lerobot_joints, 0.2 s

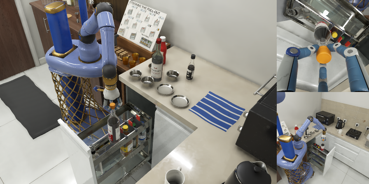R joints 23 41 -25 99 23 45 -129, 421 -318 518, -1 1 -100, 34 94 0, 20, tips 0 -17 144, 16 9 146, -15 9 145. Torso joints 579. Base. Camera 980 -1163 1480, -33 69 -65, 90 43 1
{"j1.pos": 23.4, "j2.pos": 40.9, "j3.pos": -24.5, "j4.pos": 99.4, "j5.pos": 22.6, "j6.pos": 45.1, "j7.pos": -129.0, "grip.pos": 14, "thumb_x.pos": 0.0, "thumb_y.pos": -17.1, "thumb_z.pos": 144.5, "index_x.pos": 16.1, "index_y.pos": 9.4, "index_z.pos": 145.7, "middle_x.pos": -15.4, "middle_y.pos": 9.1, "middle_z.pos": 145.1, "t1.pos": 578.8, "forward.pos": 0.0, "left.pos": 0.0, "turn_left.pos": 0.0}

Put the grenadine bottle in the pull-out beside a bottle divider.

{"j1.pos": 26.0, "j2.pos": 45.5, "j3.pos": -21.3, "j4.pos": 99.7, "j5.pos": 24.7, "j6.pos": 40.1, "j7.pos": -130.9, "grip.pos": 3, "thumb_x.pos": 0.5, "thumb_y.pos": 3.5, "thumb_z.pos": 132.4, "index_x.pos": -16.7, "index_y.pos": -8.6, "index_z.pos": 118.9, "middle_x.pos": 14.3, "middle_y.pos": -6.0, "middle_z.pos": 122.4, "t1.pos": 579.3, "forward.pos": 0.0, "left.pos": 0.2, "turn_left.pos": 0.0}
